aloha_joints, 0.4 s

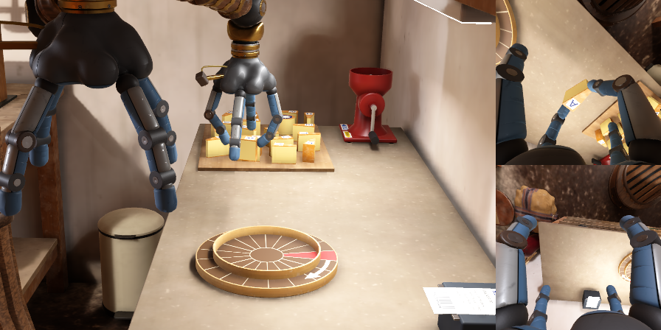R joints 38 106 -84 83 106 -98 -43, 757 -200 311, 0 0 -100, 0 100 0, 195, tips 0 -110 179, 109 0 179, 0 109 179, -109 0 179. L joints -28 107 95 136 -99 -74 -75, 408 473 140, -1 0 -100, -86 -52 1, 55, tips 0 38 178, 123 0 174, 0 -37 178, -116 0 177. Torso joints 272. Base. Camera 1370 -680 573, -60 73 -31, 77 64 1
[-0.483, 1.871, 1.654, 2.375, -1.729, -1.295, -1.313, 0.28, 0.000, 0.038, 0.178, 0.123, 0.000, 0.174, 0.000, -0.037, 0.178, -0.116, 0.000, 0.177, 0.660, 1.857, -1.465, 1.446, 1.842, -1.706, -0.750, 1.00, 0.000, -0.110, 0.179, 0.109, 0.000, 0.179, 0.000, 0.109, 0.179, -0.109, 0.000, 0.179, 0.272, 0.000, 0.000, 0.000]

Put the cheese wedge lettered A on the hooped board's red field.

[-0.661, 1.848, 1.669, 2.223, -1.729, -1.328, -0.934, 0.21, 0.000, 0.031, 0.175, 0.117, 0.000, 0.177, 0.000, -0.027, 0.175, -0.116, 0.000, 0.177, 0.660, 1.857, -1.464, 1.447, 1.842, -1.705, -0.750, 1.00, 0.000, -0.110, 0.179, 0.109, 0.000, 0.179, 0.000, 0.109, 0.179, -0.109, 0.000, 0.179, 0.272, 0.000, 0.000, 0.000]
